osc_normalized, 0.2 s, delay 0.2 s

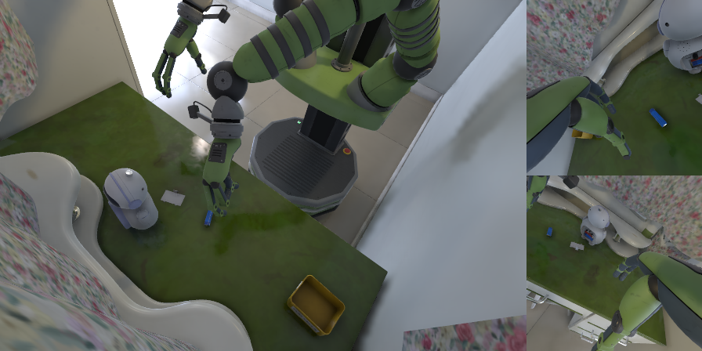R 574 -230 163, 0 0 -100, 100 0 0, 118, tips 15 -28 141, 23 110 144, 6 110 144. L 750 92 109, -6 28 -96, -93 -37 -5, 41, tips 16 -1 145, 15 -80 144, 6 -33 81. Camera 975 293 644, -50 -28 -82, -61 78 11

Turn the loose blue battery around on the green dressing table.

[0.000, 0.000, 0.000, 0.000, 0.000, 0.000, -1.00, 0.000, 0.000, 0.000, 0.000, 0.000, 0.000, 0.000, 0.000, 0.000, 0.062, -0.088, -0.142, 0.030, 0.002, 0.043, 0.32, 0.000, 0.000, 0.000, 0.000, 0.000, 0.000, 0.000, 0.000, 0.000]
